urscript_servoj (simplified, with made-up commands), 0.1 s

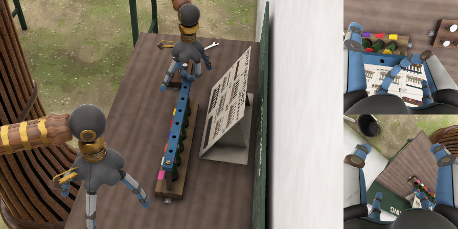R joints 86 94 -82 104 96 -97 -72, 558 -594 380, 0 0 -100, 0 100 0, 195, tips 0 -110 179, 109 0 179, 0 109 179, -109 0 179. L joints 43 84 -98 103 -95 78 -161, 672 147 187, 0 -10 -99, -75 66 -7, 7, tips 0 13 162, 127 0 172, 0 -13 162, -121 0 174. Torso joints 415. Base. Camera 858 -1196 1328, -13 69 -71, 99 17 -2
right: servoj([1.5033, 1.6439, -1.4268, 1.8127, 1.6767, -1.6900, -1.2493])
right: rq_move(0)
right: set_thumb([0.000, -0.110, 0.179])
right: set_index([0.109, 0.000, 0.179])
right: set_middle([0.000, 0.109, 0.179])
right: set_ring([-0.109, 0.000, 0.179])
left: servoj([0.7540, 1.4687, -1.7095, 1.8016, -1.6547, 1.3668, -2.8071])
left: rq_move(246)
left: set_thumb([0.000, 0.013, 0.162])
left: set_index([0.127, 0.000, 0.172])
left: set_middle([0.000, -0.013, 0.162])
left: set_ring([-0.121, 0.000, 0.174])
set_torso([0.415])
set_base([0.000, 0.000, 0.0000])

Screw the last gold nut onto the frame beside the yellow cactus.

left: servoj([0.7534, 1.4701, -1.7118, 1.8024, -1.6562, 1.3635, -2.8461])
left: rq_move(244)
left: set_thumb([0.000, 0.014, 0.162])
left: set_middle([0.001, -0.014, 0.162])
set_base([0.000, 0.000, -0.0001])
